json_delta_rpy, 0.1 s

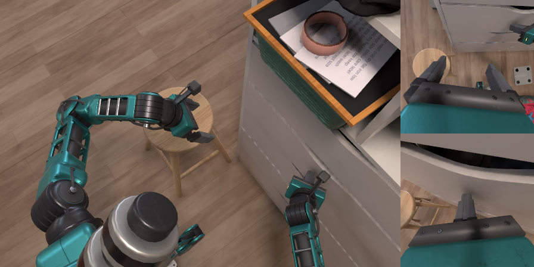R 622 -2 692, 65 35 -68, 47 -88 0, 0. L 426 265 870, 53 -11 -84, -21 -98 0, 94. Camera 245 -85 1721, 17 35 -92, 82 -57 -6

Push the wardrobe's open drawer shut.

{"right": {"position": {"x": 1.1, "y": 0.2, "z": 1.0}}}
